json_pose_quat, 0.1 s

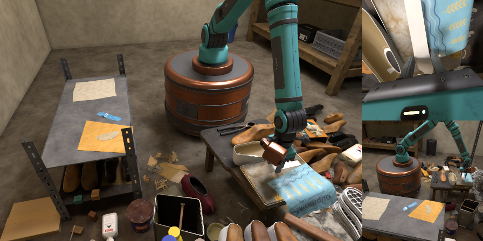R 847 -14 83, 0 0 -100, 100 6 0, 41. Camera 1382 -528 777, -78 19 -59, 24 97 0
{"arm": {"position": [0.847, -0.014, 0.083], "rotation": [0.002, -0.687, -0.727, 0.001], "gripper": 0.041}}

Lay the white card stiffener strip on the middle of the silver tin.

{"arm": {"position": [0.858, -0.003, 0.052], "rotation": [0.001, -0.687, -0.727, -0.002], "gripper": 0.040}}
